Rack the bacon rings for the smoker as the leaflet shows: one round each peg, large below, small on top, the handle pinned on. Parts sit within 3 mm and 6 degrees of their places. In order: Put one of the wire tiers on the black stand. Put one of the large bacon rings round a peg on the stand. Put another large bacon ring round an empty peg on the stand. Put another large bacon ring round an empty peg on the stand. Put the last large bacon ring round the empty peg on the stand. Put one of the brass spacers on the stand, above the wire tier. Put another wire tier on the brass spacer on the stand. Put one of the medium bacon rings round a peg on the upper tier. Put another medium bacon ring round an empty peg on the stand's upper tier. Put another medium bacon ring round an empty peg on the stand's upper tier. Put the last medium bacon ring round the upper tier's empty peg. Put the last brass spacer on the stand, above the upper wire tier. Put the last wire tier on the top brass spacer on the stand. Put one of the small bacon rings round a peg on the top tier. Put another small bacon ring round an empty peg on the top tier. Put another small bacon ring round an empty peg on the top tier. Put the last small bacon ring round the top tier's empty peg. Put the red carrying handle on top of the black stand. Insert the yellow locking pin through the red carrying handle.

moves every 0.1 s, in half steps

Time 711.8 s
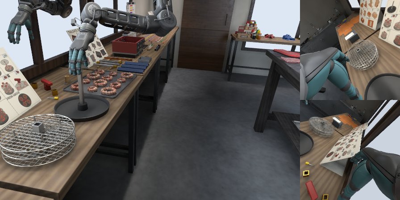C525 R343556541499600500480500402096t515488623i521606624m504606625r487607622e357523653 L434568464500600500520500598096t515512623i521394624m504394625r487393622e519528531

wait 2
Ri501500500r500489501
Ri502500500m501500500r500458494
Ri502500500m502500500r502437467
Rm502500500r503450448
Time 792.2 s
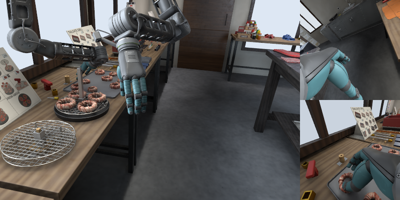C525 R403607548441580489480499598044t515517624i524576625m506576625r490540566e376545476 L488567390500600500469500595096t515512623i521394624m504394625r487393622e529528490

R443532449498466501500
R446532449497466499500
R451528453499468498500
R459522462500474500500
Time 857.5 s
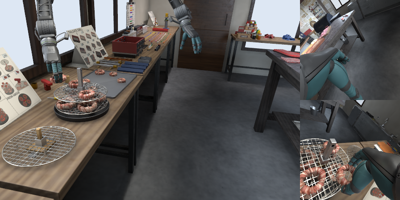C525 R402585483500600501543500410059t515509624i523582625m507583626r490543556e367493581 L562567575500600500438500579096t515512623i521394624m504394625r487393622e566528684

R556510450497468499500
R543522467498478501500
R520524487t501515499i501495500m499491498
R507514496500496500500
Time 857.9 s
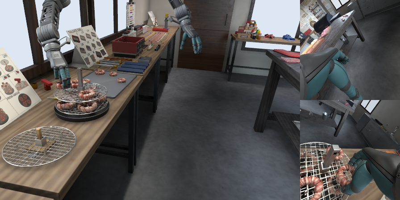C525 R410589478500600501555500416059t515509624i524582625m506583625r490543556e379505577 L562567575500600500438500579096t515512623i521394624m504394625r487393622e566528684

hold
hold
hold
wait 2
R500498500e500508504
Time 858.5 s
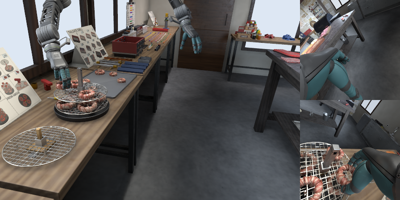C525 R410589477500600500555500417059t515509624i525582625m506583625r490543556e380506577 L562567575500600500438500579096t515512623i521394624m504394625r487393622e566528684

Re507520510
Re513530516
Re517534515
R499500498498500501500e520534516
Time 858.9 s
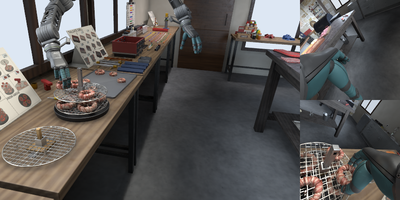C525 R410589478501600501555500417059t515509624i525582625m506583625r490543556e382511580 L562567575500600500438500579096t515512623i521394624m504394625r487393622e566528684

Re523534514
Re525532513
Re529532512
Re533532510
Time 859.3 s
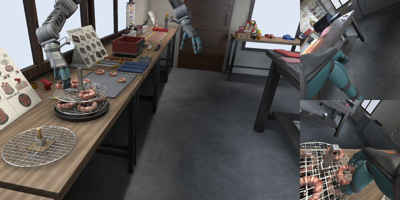C525 R410589477500600500555500417059t515509624i525582625m506583625r490543556e388518583 L562567575500600500438500579096t515512623i521394624m504394625r487393622e566528684

Re532528508
hold
hold
hold
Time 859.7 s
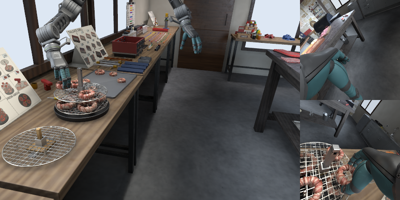C525 R410589478500600500555500417059t515509624i525582625m506583625r490543556e392521584 L562567575500600500438500579096t515512623i521394624m504394625r487393622e566528684

hold
R500516500
R499534498
R502540499
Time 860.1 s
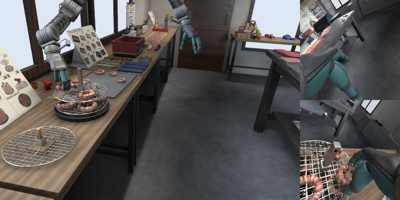C525 R409592477500600500555500417059t515509624i525582625m506583625r490543556e393522583 L562567575500600500438500579096t515512623i521394624m504394625r487393622e566528684

R502534499
R500520500
Ri499494500m500491498
hold
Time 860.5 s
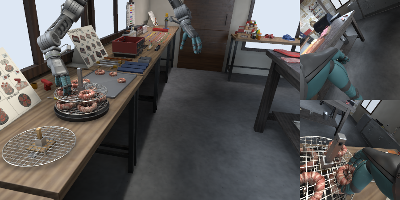C525 R410597477500600500555500417059t515509624i524582626m506583625r490543556e396522581 L562567575500600500438500579096t515512623i521394624m504394625r487393622e566528684

hold
R500502500t500508500i500497500m500496500
Rt500501500i501500500m500500501
Rt500498500i500502500m500502500
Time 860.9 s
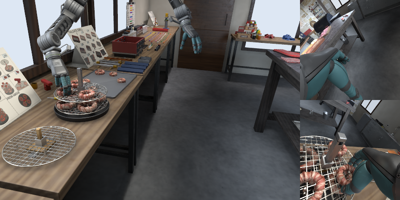C525 R410597477500600500555500417060t515508625i524582626m506584626r490543556e396522581 L562567575500600500438500579096t515512623i521394624m504394625r487393622e566528684

Rt500496500i500504500m500504500
Rm500503499
hold
R500496500t500495500i500508500m500506500r500498504
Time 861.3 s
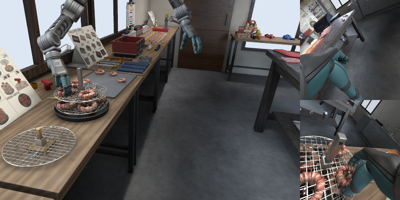C525 R410597477500600500555500417067t515504625i524586626m506588625r490543556e396522581 L562567575500600500438500579096t515512623i521394624m504394625r487393622e566528684

R498474501t500493500i500510500m500509500r500499505
R494450506r500499506
R478440529500492500500r500499506
R462448558500484500500i499501500m500501500
